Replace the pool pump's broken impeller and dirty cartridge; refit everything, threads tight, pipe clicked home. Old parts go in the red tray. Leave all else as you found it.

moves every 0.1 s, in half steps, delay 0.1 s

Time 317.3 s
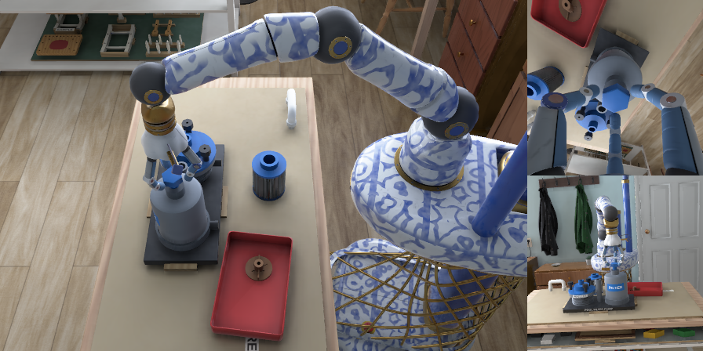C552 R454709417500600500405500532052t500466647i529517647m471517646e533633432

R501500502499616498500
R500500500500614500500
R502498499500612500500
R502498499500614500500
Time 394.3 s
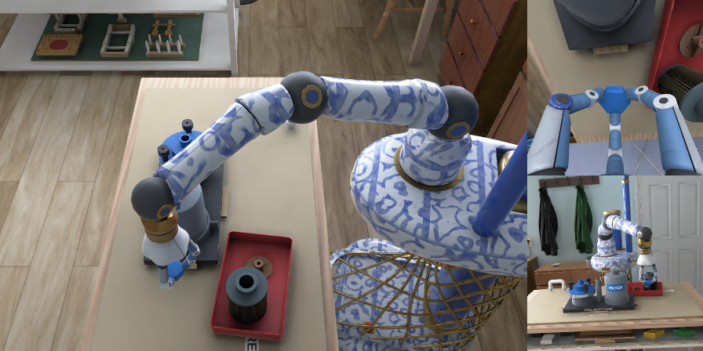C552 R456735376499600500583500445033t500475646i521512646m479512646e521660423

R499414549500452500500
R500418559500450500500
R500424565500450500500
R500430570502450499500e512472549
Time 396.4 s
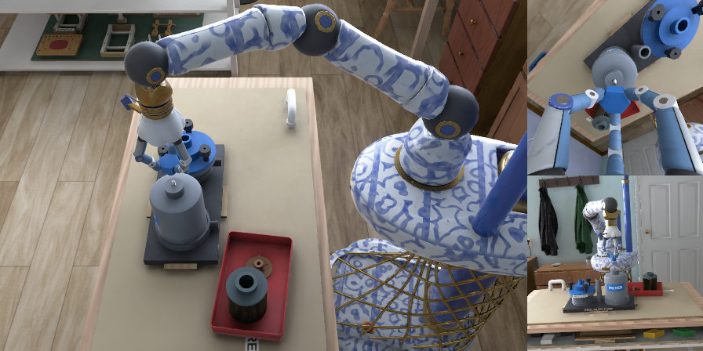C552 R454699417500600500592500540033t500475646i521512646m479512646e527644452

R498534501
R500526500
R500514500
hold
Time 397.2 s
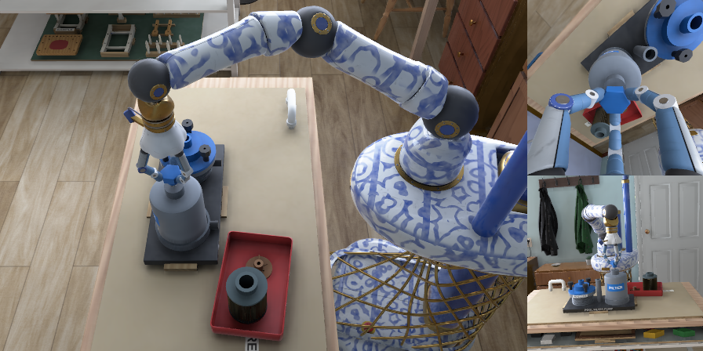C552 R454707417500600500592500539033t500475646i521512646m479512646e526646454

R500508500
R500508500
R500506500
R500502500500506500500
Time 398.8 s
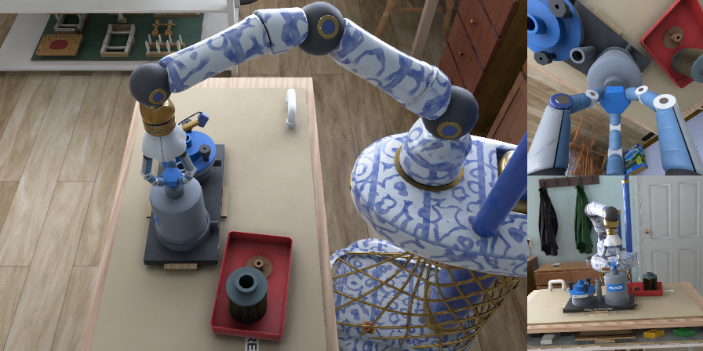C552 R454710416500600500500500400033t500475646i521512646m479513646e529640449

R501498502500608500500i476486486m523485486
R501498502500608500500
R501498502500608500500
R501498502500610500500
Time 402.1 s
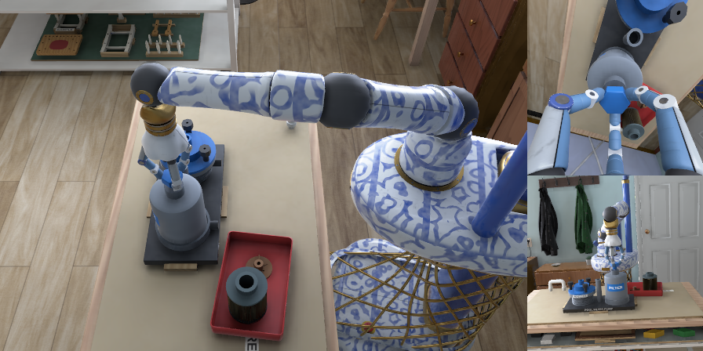C552 R454710417500600500599500488034t500475646i521512646m478512646e535644404

Rt500499500i501500500m499501500
R500500500t500498499i502500499m499501499
R500498500500494500500t500497500i502501500m498501500
R500498500500470500500t500494500i507503500m494504500
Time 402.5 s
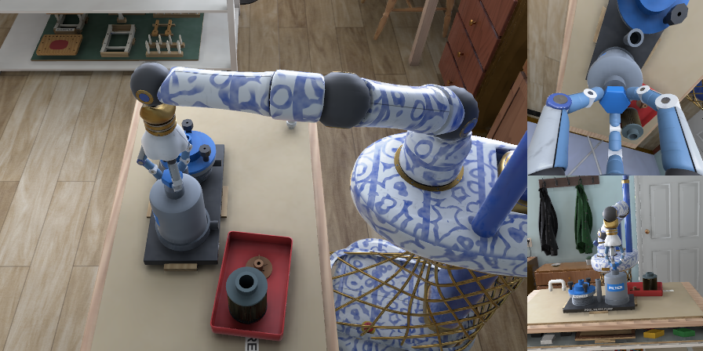C552 R454710417500600500600500490038t500472645i523513646m476513646e535643404

R500500500500442500500t500495501m495503500
R501500502502418499500
R500500500502400499500i502501500
R500498500500394500500
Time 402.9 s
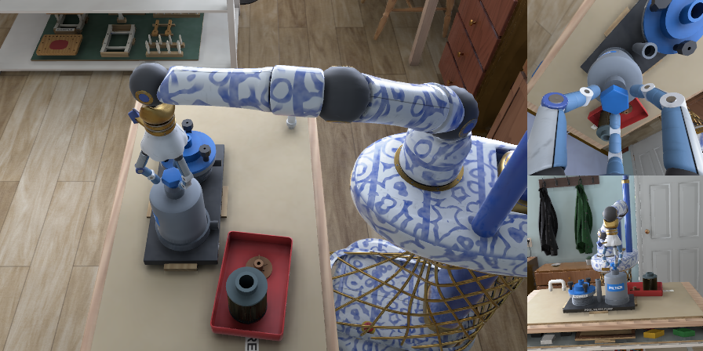C552 R454710417501600501587499549050t500467646i529516646m471517646e535642407

R500498500499392503500e503488510
R500500500501392502500
R500500500500392500500
R500498500500390500500
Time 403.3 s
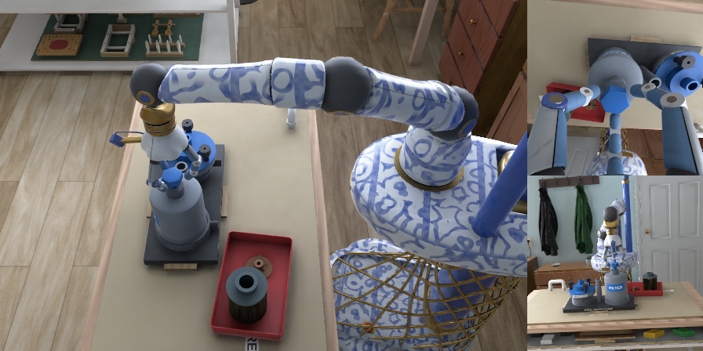C552 R454710417500600500533500594051t500467646i529516646m471517646e535640408

R501498502501392502500
R502498499500392500500
R500500500500390500500
R499500503500390500500
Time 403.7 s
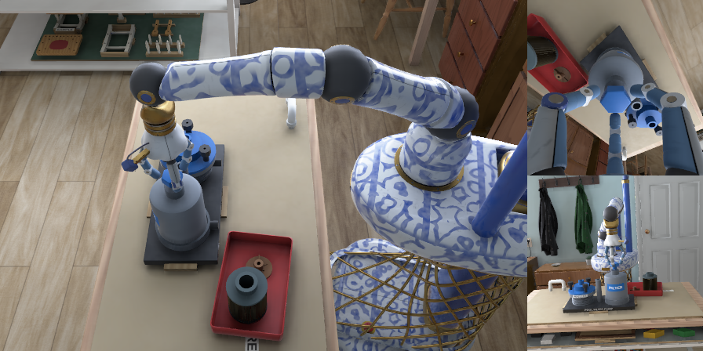C552 R454710417500600500452500588051t500467646i529516646m471517646e535637413

R500498500500392500500e499494511
R502498499500392500500
R502500499500392500500
R501500502501392502500
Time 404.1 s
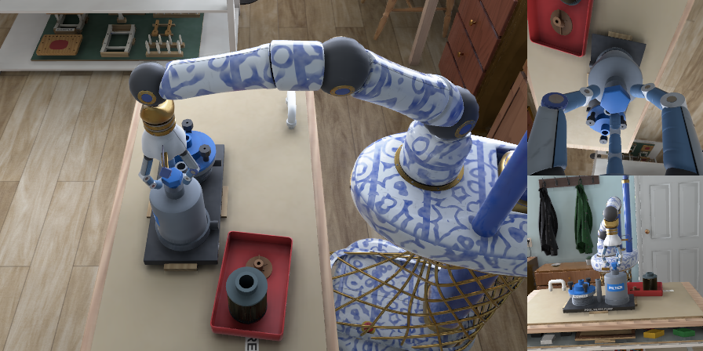C552 R454710417500600500401500513051t500467646i529516646m471517646e535635417

R500498500501392502500
R499498498500392500500
R500500500500392500500
R500500500500392500500
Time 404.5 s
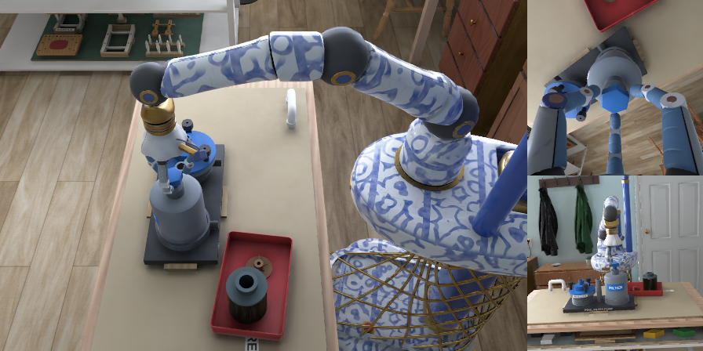C552 R454709417500600500417500444051t500467646i529516646m471517646e535634420

R500498500502390499500
R500498500503390501500e499500511
R500500500500390500500
R501500502500390500500
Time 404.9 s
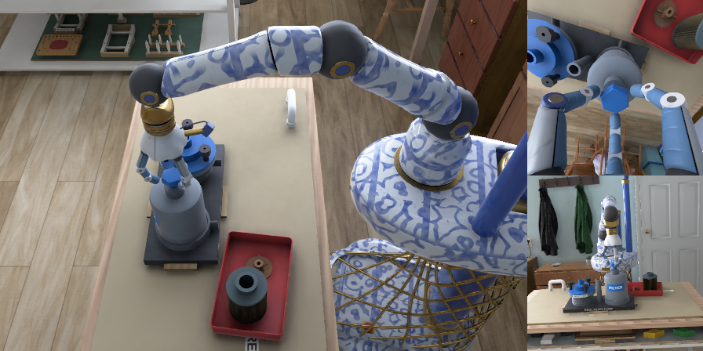C552 R454709417500600500486500401051t500467646i529516646m471517646e534633424

R501500502500392500500
R500498500500392500500
R500498500501392502500
R500500500501390502500
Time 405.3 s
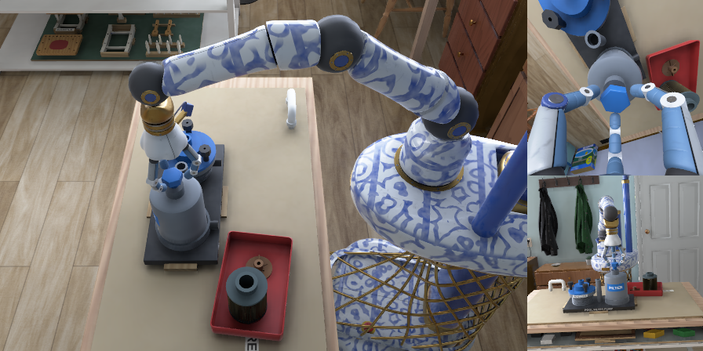C552 R454709417500600500564500423051t500467646i529516646m471517646e534633428

R500500500500394500500
R500500500500410500500e496500508
R500500500500426500500
R502500499500434500500e496502520
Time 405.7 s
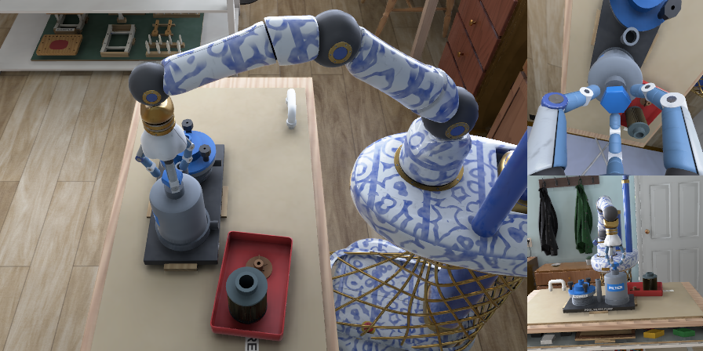C552 R454709417500600500599500487051t500467646i529516646m471517646e533633432

R502502499500442500500e488514554
R503502501500452500500e480526580
R501500502500456500500e474546588
R498496501500466500500e474554574
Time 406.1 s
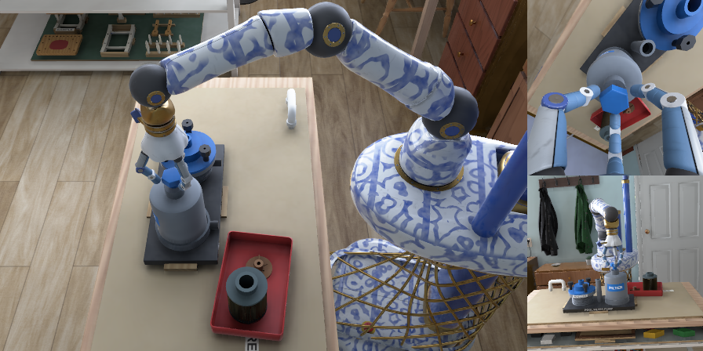C552 R455710417501600500595499532051t500467646i529516646m471517646e529639447

R498494501498482501500
R499496498
R501500496500500500500
hold
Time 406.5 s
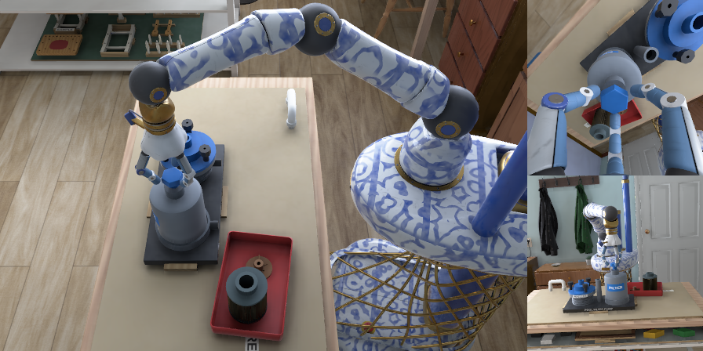C552 R454709417500600500592500540051t500467646i529516646m471517646e527643452

Rt500504500i497499500m503498500
R502498499500502500500i496498500m504498500
Rt500504500
Rt500504500i496498500m504498500
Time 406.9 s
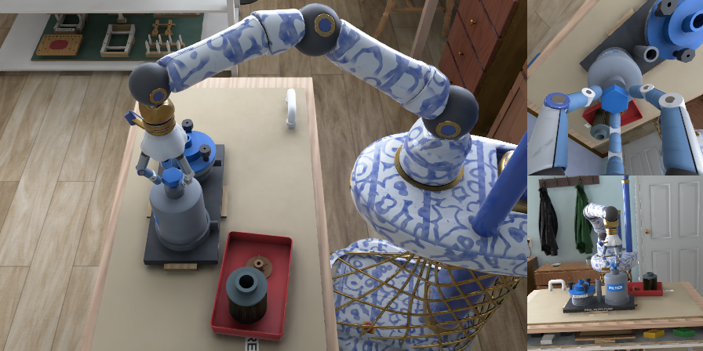C552 R454709417500600500592500539044t500470646i526515646m474515646e527643452

Rt500499500i496498500m504498500
Rm499500500
R500500500500512500500t500506498i494497498m507496497
R500500500500538500500t500515495i484491493m517490493
R500500500500566500500t500522492i476486487m525485487e501498497
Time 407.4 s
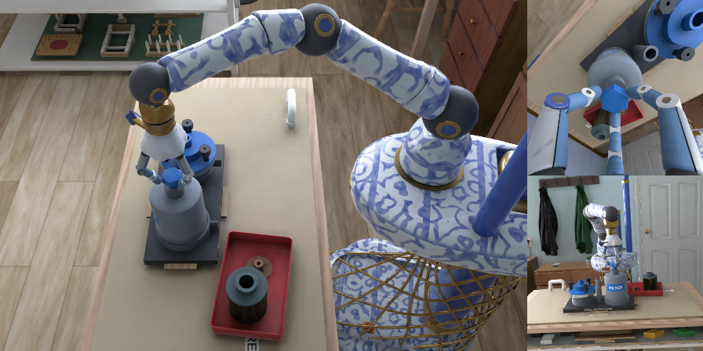C552 R454709417500600500594499535042t500470646i524514647m475515646e527643451

R500500500500590500500i475486486m525484486
R500498500500602500500t500519492i475488487m524484487
R500498500500608500500
R501498502500608500500m523483487
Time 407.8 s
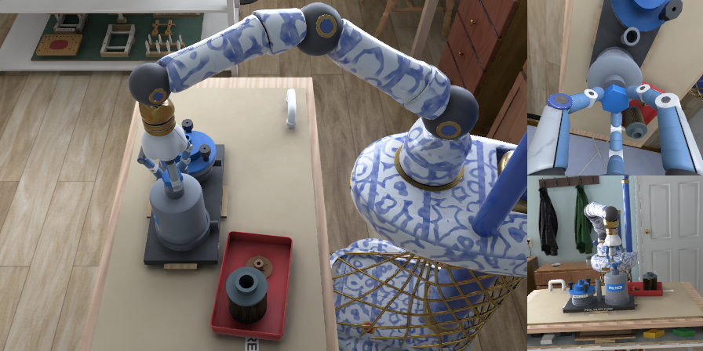C552 R454709416500600500593500463037t500473646i524512646m478515646e529640449

R501498502500608500500i474489487m522483487
R501498502500608500500
R501498502500610500500
R501498502500610500500
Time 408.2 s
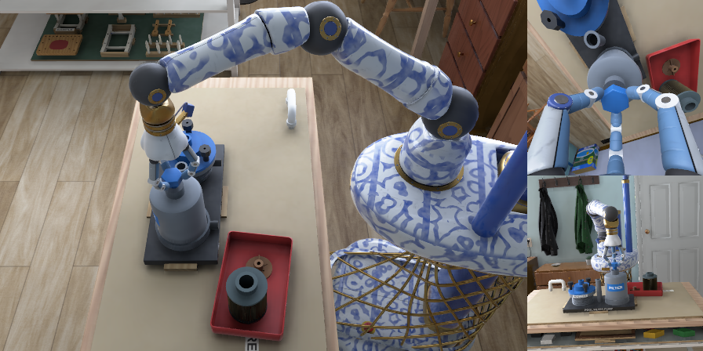C552 R454710416500600500545500411037t500473646i523513646m478515646e530638447

R501500502500608500500e503494489
R501498502500610500500
R501498502500610500500
R501500502500610500500
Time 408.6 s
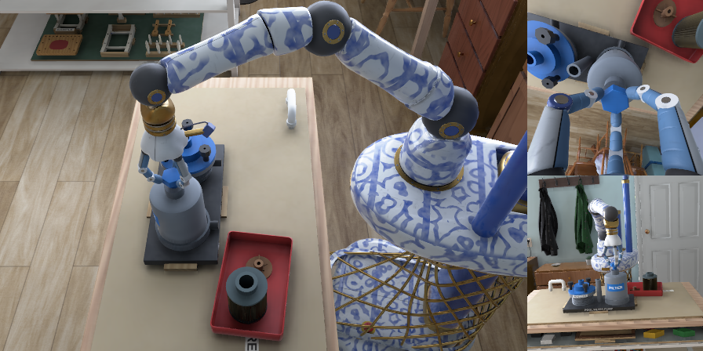C552 R454710416500600500454500411037t500474646i524513646m478515646e531636442

R501500502500608500500
R501498502500608500500
R501498502498610501500i474490487m522482487
R501500502498610501500
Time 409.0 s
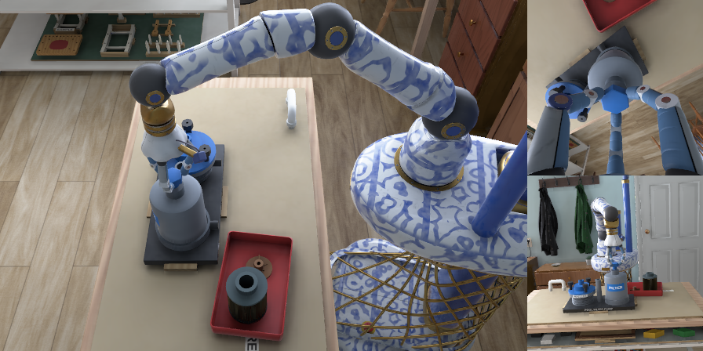C552 R454710417500600500407500464037t500474646i524513646m478515646e532635439

R501500502500608500500
R501500502500608500500
R501500502500610500500e503498489
R501500502500610500500
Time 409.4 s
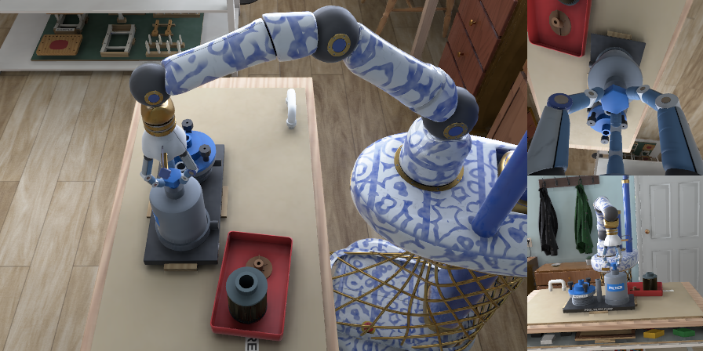C552 R454710417500600500411500545037t500473646i523513646m477515646e533633435

R501500502500608500500
R501500502500608500500
R501500502500610500500
R501500502500610500500
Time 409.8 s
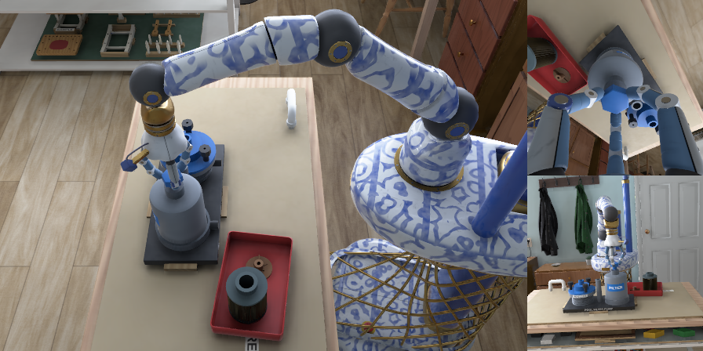C552 R454710417500600500483500599037t500473646i523513646m477515646e533633431

R501500502500610500500
R501500502500608500500
R500500500500608500500i474491487
R500500500500602500500
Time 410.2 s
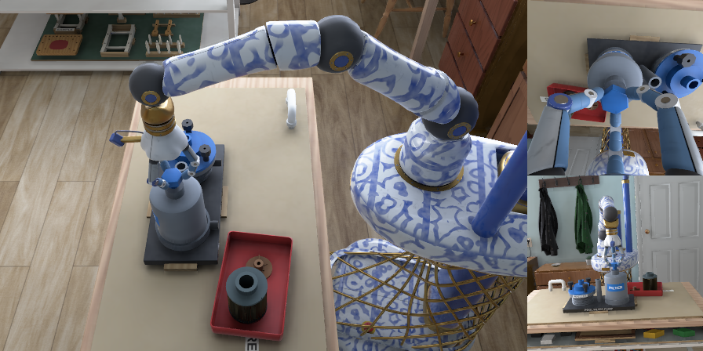C552 R454710417500600500554500584037t500473646i523513646m477514646e534633428

R501500502500582500500
R501500502500568500500
R501502502500564500500e502502474
R503504501500556500500e504514440
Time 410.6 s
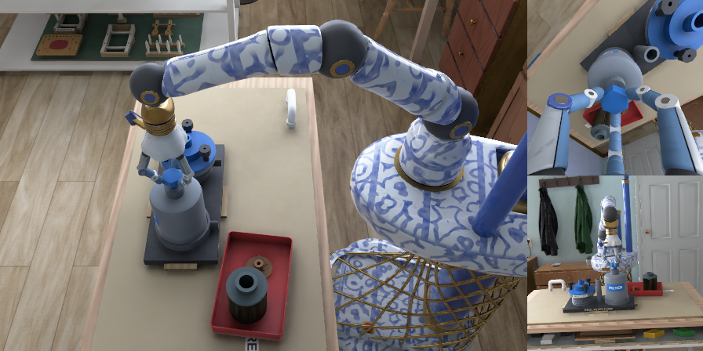C552 R454710417500600500594500533037t500473646i522513646m476514646e534633424

R503504501499548498500e502534415
R501504502501542497500i476490488m524484487e497556406
R499500498502530499500e497554425
hold
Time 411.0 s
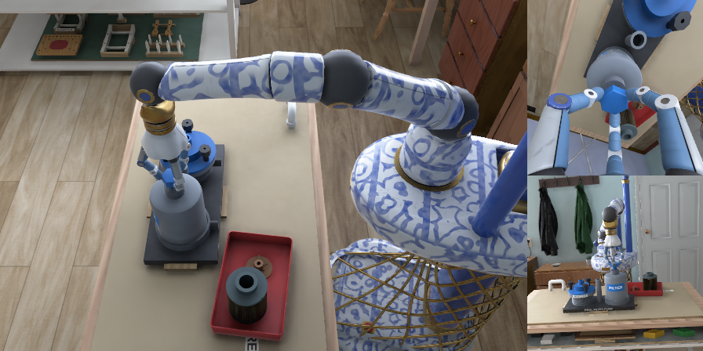C552 R454710417501600499600499494037t500473646i521514645m475513646e535640409

hold
R500500500500500500500
hold
R499500498t500510496i488494495m513491494
R499500498500498500500t500499500i499500500m501500500
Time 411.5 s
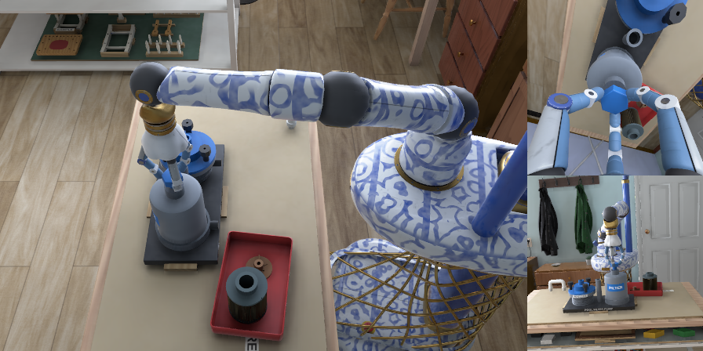C552 R454710417500600500599500488037t500473646i521514645m476514646e535643404

Ri500501500m499500500
Rt500499500i501501500m499500500
Rt500499500m498500500
Rt500498500i501501500m498501500
R499498498500484500500t500495500i505502500m496502500
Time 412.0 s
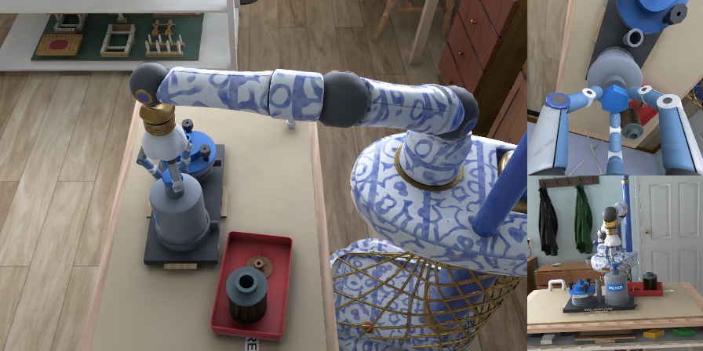C552 R454710417500600500599500489043t500470646i524516646m473515646e535643404

R500498500501456502500t500494500i507502500m497502500
R501498502501428502500t500497500i507502500
R502500499500406500500i503501500e500494506
R500500500500394500500
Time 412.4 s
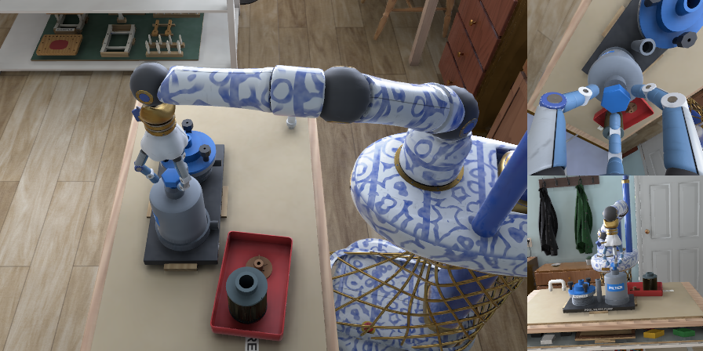C552 R454710417500600500592500539054t500465646i531518646m470517646e535642406

R500500500501392502500i499499500
R501498502501392502500
R501498502502392499500
R500498500500392500500
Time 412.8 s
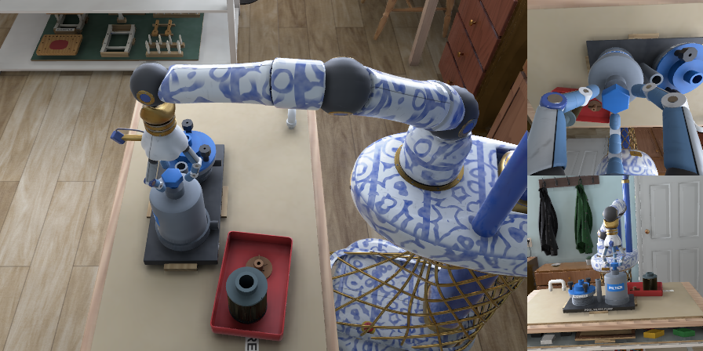C552 R454710417500600500542500591053t500466646i530517646m470517646e535640408

R500500500500392500500
R500500500501392502500
R500498500501390502500e502492512
R500498500500392500500
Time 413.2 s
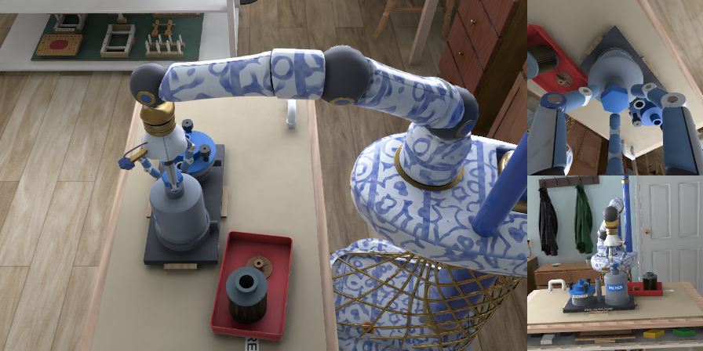C552 R454710416500600500462500592053t500466646i530517646m470517646e535637412

R500500500500390500500
R501500502500392500500
R502498499500392500500
R500498500500390500500
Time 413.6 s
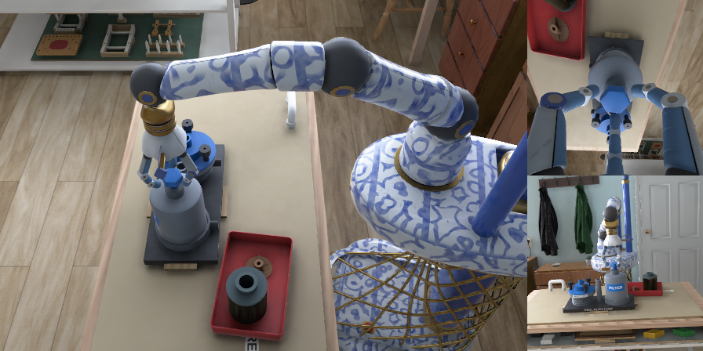C552 R454710417500600500406500533053t500466646i530517646m470517646e535636416

R500500500500392500500
R500500500500394500500e499496511
R500498500501392502500
R500500500501390502500
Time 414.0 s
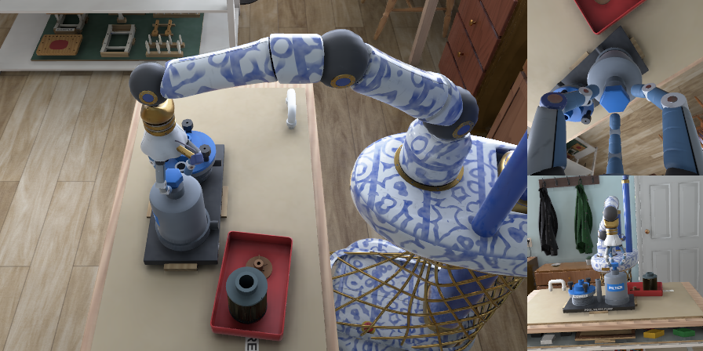C552 R454709416500600500412500453053t500466646i530517646m470517646e535634419

R501500502500390500500
R501498502502392499500
R500498500502392499500
R500498500500392500500
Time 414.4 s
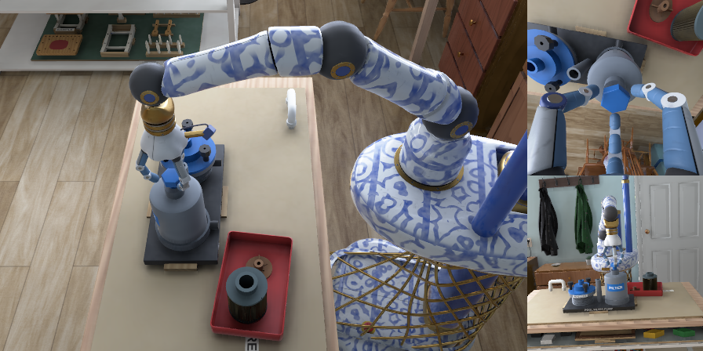C552 R454709417500600500486500401053t500466646i530517646m470517646e534633425

R500500500500390500500
R500500500501392502500
R500500500500392500500e500500513
R500498500500392500500
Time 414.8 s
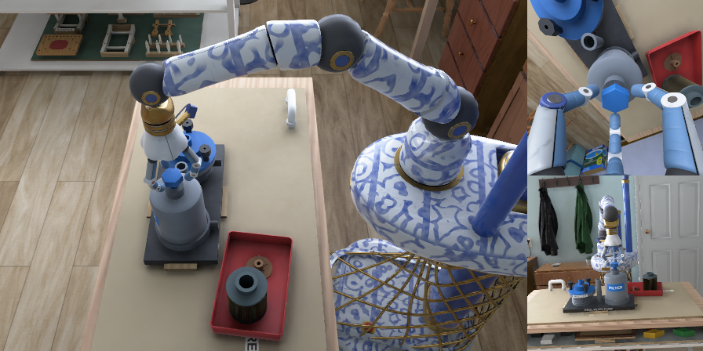C552 R454709416500600500556500417053t500466646i530517646m470517646e534633428

R500500500500392500500
R500500500500402500500
R500500500500418500500
R500498500500430500500
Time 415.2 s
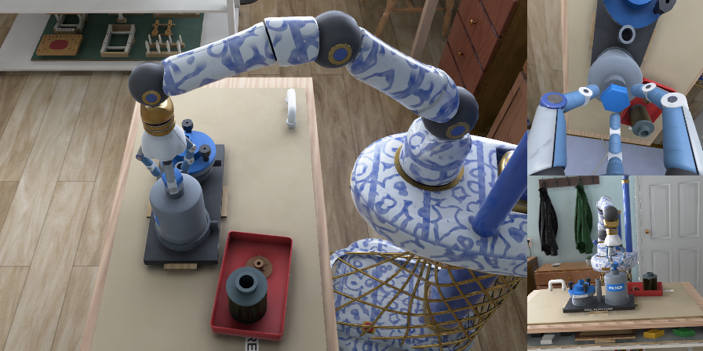C552 R454709416501600500598500480053t500466646i530517646m470517646e533633431

R502502499500436500500e495504535
R504504499500446500500e486516568
R503502501500456500500e479534585
R500498500500460500500e474554586
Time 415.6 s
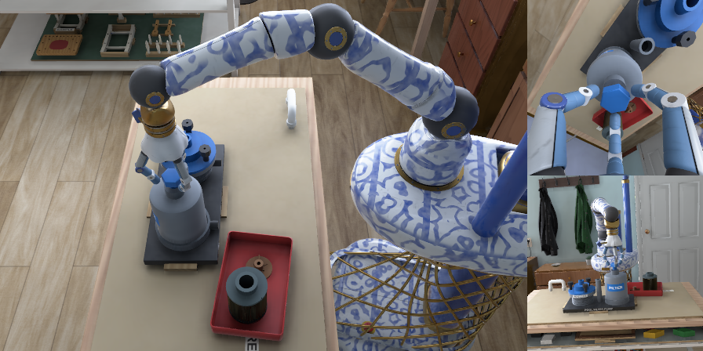C552 R455710416501600501597499525053t500466646i530517646m470517646e531635440

R498494501498474501500e481544557
R496494501
hold
hold
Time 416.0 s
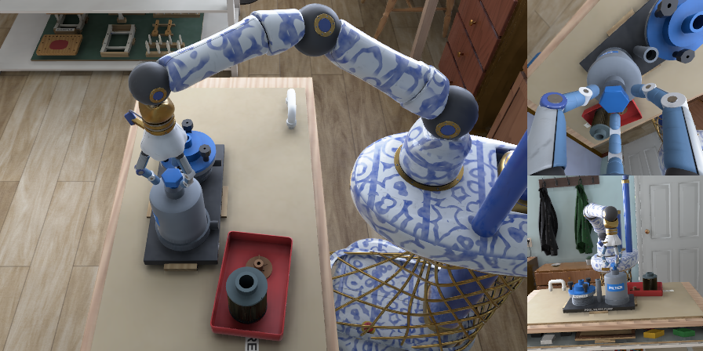C552 R454709417500600500592500540053t500466646i530517646m470517646e527643452

R500502500500502500500i499500500m501499500
Rt500504500i496498500m504498500
hold
Rt500504500i496498500m504498500
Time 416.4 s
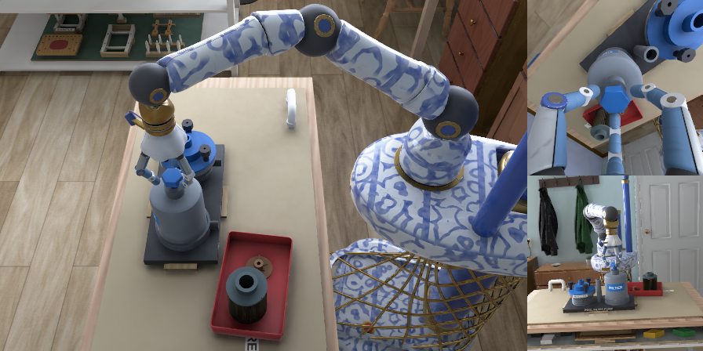C552 R454710417500600500592500539049t500468646i528516646m472516646e527643452

Rt500504500i496498500m504498500
R500500500500506500500t500504500m504498500
R500500500500530500500t500504500i497498500m504498500
R500498500501558502500t500504500i497498500m504498500
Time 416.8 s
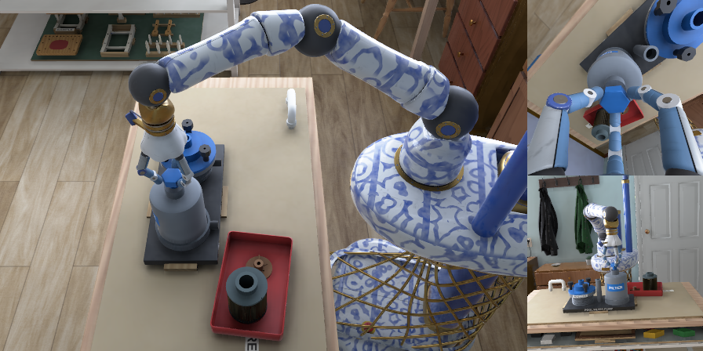C552 R454710417501600500594499534039t500473646i524514646m476514647e527643451

R500500500501582502500t500499500i497498500m499500500
R500500500500600500500i499499500e502494493
R500500500500606500500t500507498i491495497m510493496
R500500500500610500500t500516494i481490491m520487490
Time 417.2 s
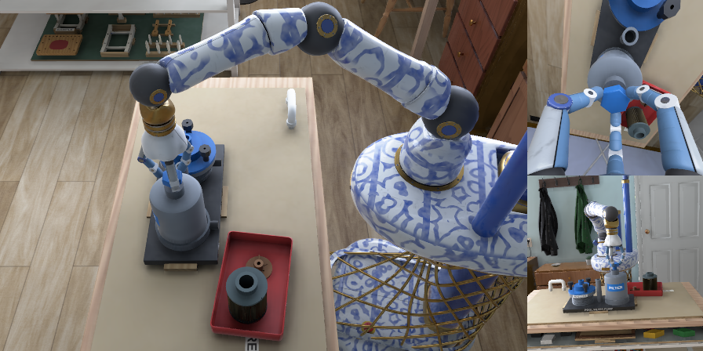C552 R454710417500600500592500460037t500473646i523512647m477515647e528641449

R500500500500610500500t500521491i474486486m527483485
R500500500498608501500m526484485
R500498500498608501500
R500498500500608500500
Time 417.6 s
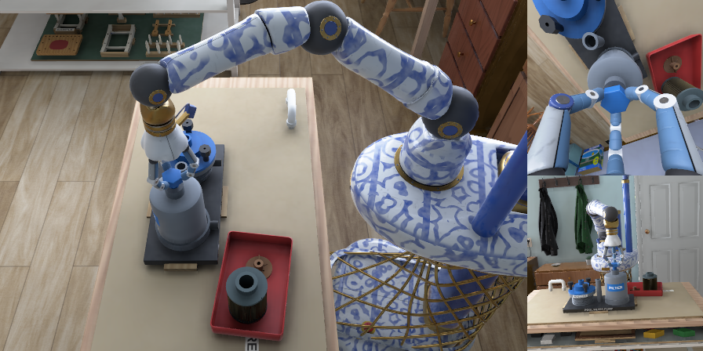C552 R454710417500600500541500409034t500475646i522512646m479513646e529638447

R500500500500610500500
R500500500500610500500
R500498500500608500500
R500498500500608500500
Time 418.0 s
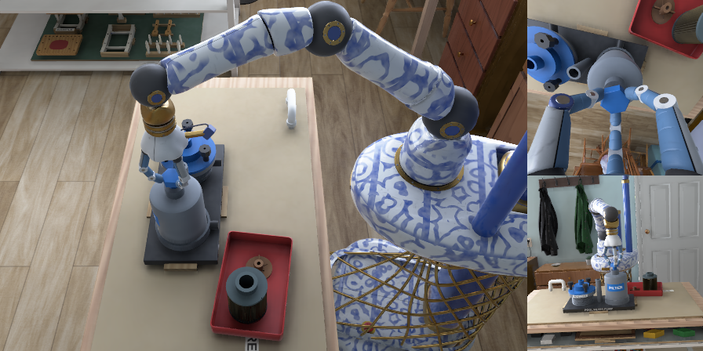C552 R454710416500600500450500413034t500475646i522511646m479513646e531636442

R500500500498608501500e503496491
R500500500498608501500
R501500502500608500500
R500500500500608500500
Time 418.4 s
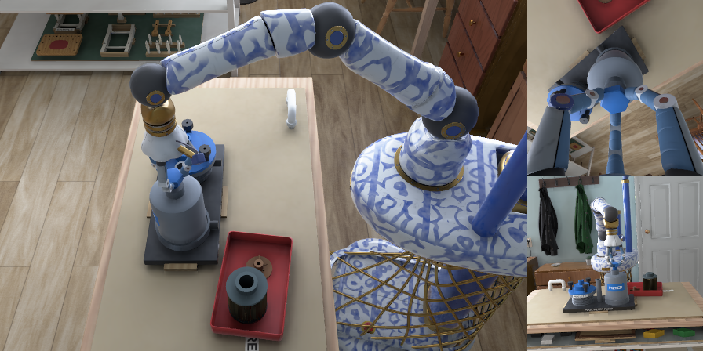C552 R454710416500600500402500478034t500475646i522512646m479513646e532635439

R501500502500610500500
R501500502500608500500
R501500502500610500500
R501500502500608500500
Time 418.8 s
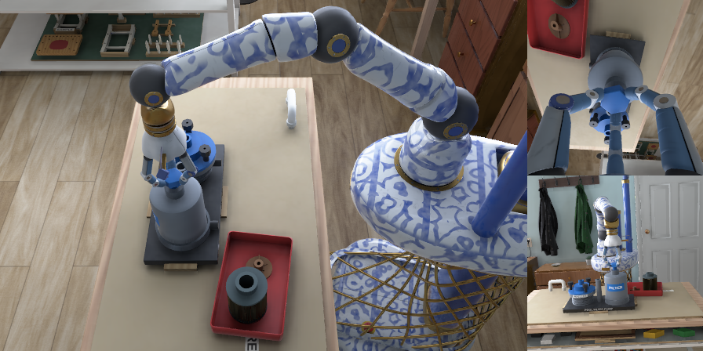C552 R454710416500600500413500549034t500475646i522512646m479513646e532634435

R501500502500608500500m525486486
R501500502500610500500
R501500502500610500500
R501500502500608500500
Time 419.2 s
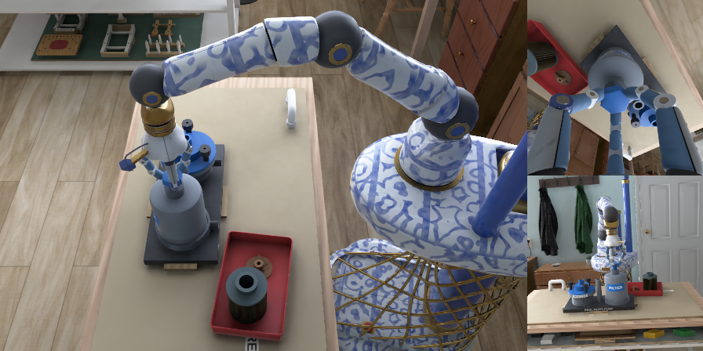C552 R454710417500600500477500597034t500475646i522511646m479513646e533633431

R501500502500610500500
R501500502500610500500e503498489
R501500502500610500500
R501500502500604500500
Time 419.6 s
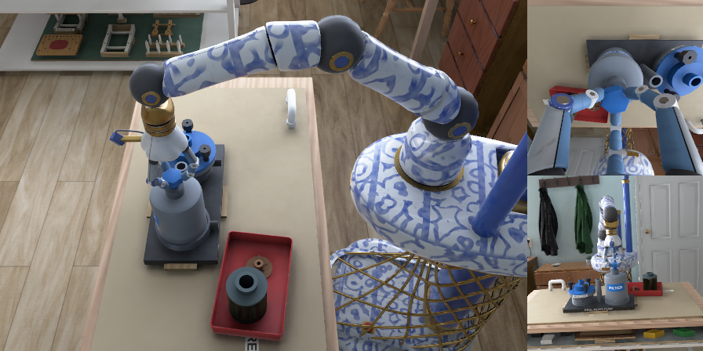C552 R454710417500600500557500582034t500475646i522511646m479513646e534633428

R502500499500590500500
R502500499500574500500
R503502501499566498500e501504477
R503504501499558498500e501516445
